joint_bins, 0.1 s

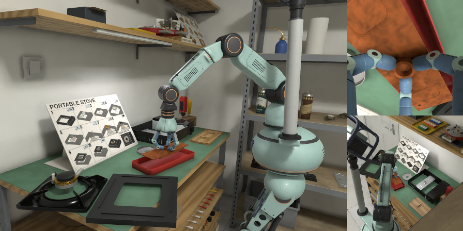R joints -45 48 83 -6 46 -57, 409 417 64, 1 -1 -100, -28 96 -1, 24, tips 0 -22 132, 16 10 132, -16 10 132. Torso joints 314. Base. Camera -72 1291 443, 45 -87 -22, -88 -46 4

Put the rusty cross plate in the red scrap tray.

131 131 127 130 124 135 16 128 128 128 128 128 128 128 128 128 128 128 128 128
